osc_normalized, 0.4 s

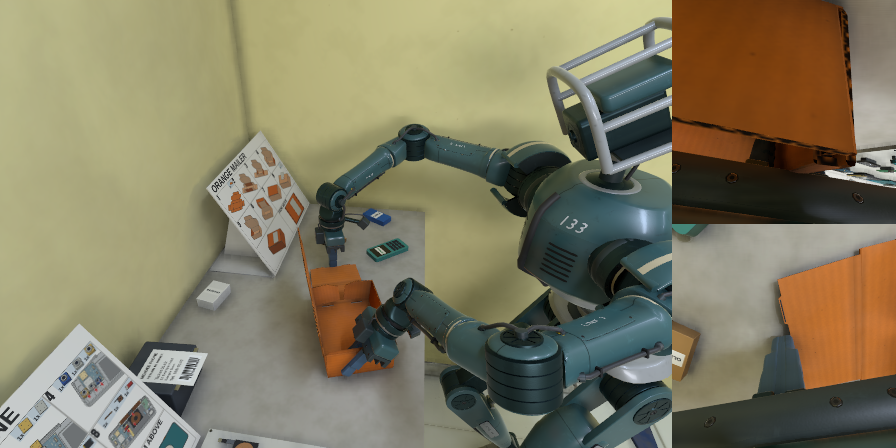R 523 -289 21, 1 -1 -100, -7 100 -1, 0. L 528 67 24, 62 4 -79, -7 100 -1, 15. Base. Camera 599 656 742, -8 -84 -53, -99 10 -2

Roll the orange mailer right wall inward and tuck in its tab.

[-0.004, 0.098, 0.181, 0.160, 0.012, -0.010, 0.99, 0.000, 0.000, 0.000, 0.000, 0.000, 0.000, 0.73, 0.000, 0.000, 0.000]
